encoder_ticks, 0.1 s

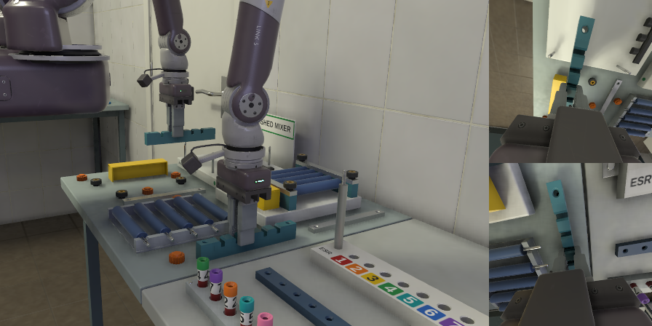R joints 16 42 41 105 -2 -9 -16, 316 -263 29, 0 0 -100, 2 -100 0, 17. L joints 3 30 33 104 2 12 -3, 390 202 118, 0 -1 -100, 3 -100 1, 17. Torso joints 849. Base. Camera -50 -867 339, 50 83 -25, 86 -51 3
2235,2527,2512,3246,2030,1951,1867,17,2077,2393,2428,3232,2070,2189,2015,17,849,0,0,2048

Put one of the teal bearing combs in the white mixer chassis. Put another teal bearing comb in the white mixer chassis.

2235,2527,2513,3246,2030,1950,1867,0,2111,2450,2359,3123,2059,2310,1986,0,849,0,0,2048
